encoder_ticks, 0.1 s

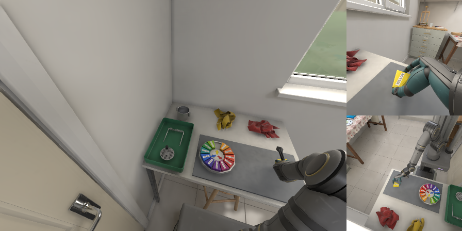R joints 33 29 5 122 33 -27 33, 491 -260 72, 65 4 -76, 6 -100 0, 30, tips 12 9 105, 12 66 105, 5 37 55. Torso joints 508. Base. Camera 19 182 705, 70 21 -69, 29 -96 0
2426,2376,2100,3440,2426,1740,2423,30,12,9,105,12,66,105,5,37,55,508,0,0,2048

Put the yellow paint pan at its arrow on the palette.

2476,2338,2162,3483,2271,1757,2480,15,13,25,103,14,51,102,5,37,53,508,0,0,2048
